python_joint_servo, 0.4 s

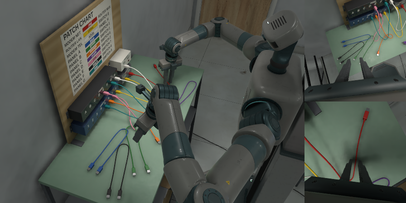R joints 76 55 -83 115 -104 90 -78, 554 -307 15, 7 -5 -100, -67 -74 -1, 24. L joints 130 73 -106 135 -82 83 -134, 473 336 259, 35 -10 -93, -26 -96 1, 36. Torso joints 633. Base. Camera 211 977 1054, 24 -70 -67, -94 -34 2
right.servo_j([1.324, 0.952, -1.451, 2.008, -1.823, 1.566, -1.355])
right.gripper.move(0.024)
left.servo_j([2.265, 1.276, -1.844, 2.353, -1.425, 1.446, -2.330])
left.gripper.move(0.036)
torso.move(0.633)
base.move(0.000, 0.000, 0.000)

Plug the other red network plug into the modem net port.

right.servo_j([1.349, 0.953, -1.437, 2.016, -1.794, 1.594, -1.352])
right.gripper.move(0.028)
